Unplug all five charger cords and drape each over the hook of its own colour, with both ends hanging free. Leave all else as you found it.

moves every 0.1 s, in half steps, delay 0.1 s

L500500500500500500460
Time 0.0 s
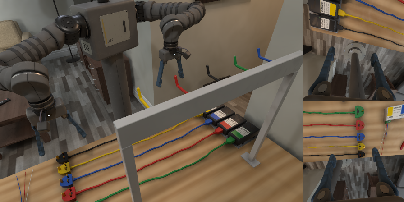C537 R415622354500600500416500445124e347574401 L515619445500600500416500445124e554555519

L517510498500484500460
L539524496500460500460
L563540494500434500500
L575548493500414500460
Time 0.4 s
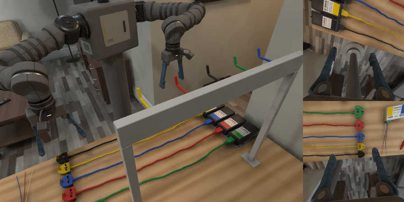C537 R415622354500600500416500445124e347574401 L518621445500600500423500436100e555555520

L575554493500404500460
L573556492498398499467e509514515
L567560492498396499500
L565564493498394499500
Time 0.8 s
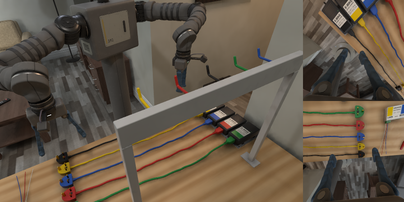C537 R415622354500600500416500445124e347574401 L530629444500600500467500406040e556556522

L558572495500394500500
L552582496500396500500
L541586497498410499500
L530582498498430499500
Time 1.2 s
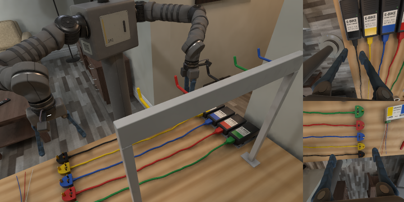C537 R415622354500600500416500445124e347574401 L539641443499600501524501403040e556560523

L517564498498456499500
L510538500498476499500
hold
hold
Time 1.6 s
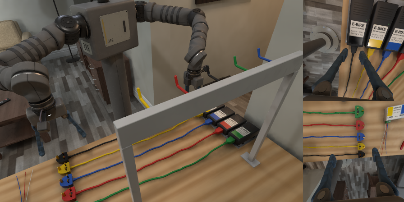C537 R415622354500600500416500445124e347574401 L542651442500600500548500412040e556564522

L500502500
hold
hold
L500518500
L500548500
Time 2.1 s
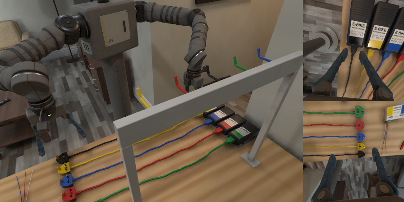C537 R415622354500600500416500445124e347574401 L542651442500600500549500413040e556565522

L503558502502502501500
L509548505
L509526505
L508512503
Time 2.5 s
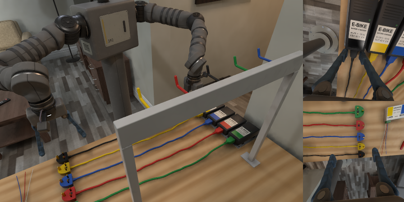C537 R415622354500600500416500445124e347574401 L543659443499600501548501412040e555569521

hold
L503502502498500499460
hold
hold
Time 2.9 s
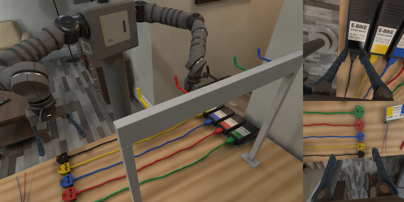C537 R415622354500600500416500445124e347574401 L543659443500600500548500412040e555570522

hold
hold
L503500502502500501500
hold
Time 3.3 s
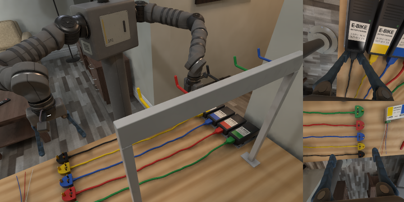C537 R415622354500600500416500445124e347574401 L543660443500600500548500412024e555570522

hold
L502500501
L494500498
L484500495
L481500492
L476500491
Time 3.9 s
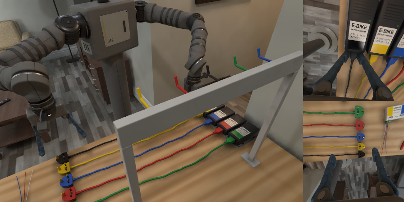C537 R415622354500600500416500445124e347574401 L543660443500600500548500412024e555570522

L473500489
L469500488
R500500500 L466500485
L464500484
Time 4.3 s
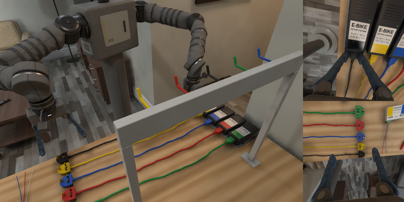C537 R415622355500600500416500445124e347574401 L543660443502600501548500412024e555570521

L460498483
L467500487
R500500500 L480500489
L484500488
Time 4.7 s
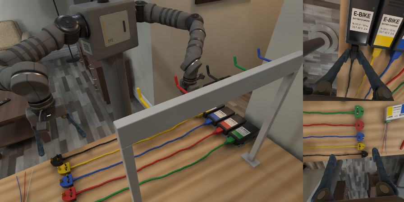C537 R415622355500600500416500446124e347574401 L537660440500600500548500412024e553570518

hold
hold
hold
hold
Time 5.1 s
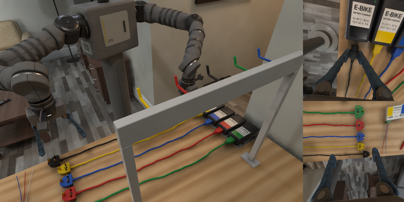C537 R415622354500600500416500445124e347574401 L536660439500600500548500412024e552570517

hold
R500500500
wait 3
L498510499
L498520499500500500516
hold
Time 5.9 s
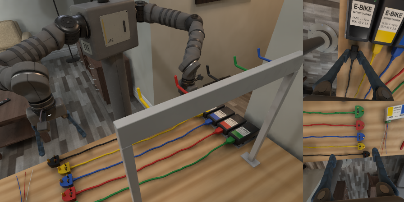C537 R415622354500600500416500445124e347574401 L535660439500600500548500412024e552570517

L500512500
hold
L500496500
L500468500
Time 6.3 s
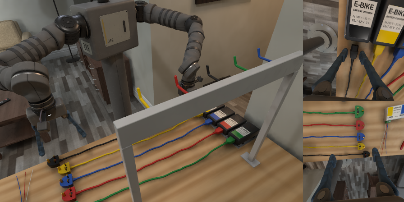C537 R415622354500600500416500445124e347574401 L535663439500600500548500412040e552572516

L505438497
L529428480
L556440458500498500500
L580470441
